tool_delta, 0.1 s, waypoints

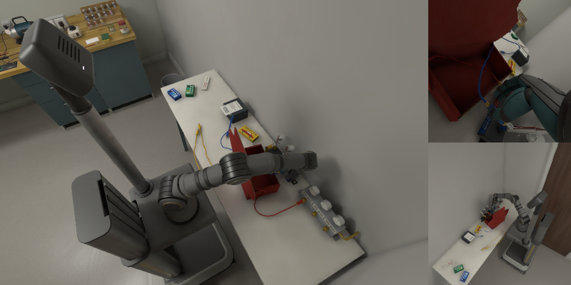R 255 919 488, 3 100 -9, -43 10 90, 25, tips 12 21 104, 20 58 105, 5 59 105. Base. Camera 1042, -5 82 58, 100 6 0

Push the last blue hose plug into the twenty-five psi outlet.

R510523458501502513501t500500500i500500500m500500500 B500500500
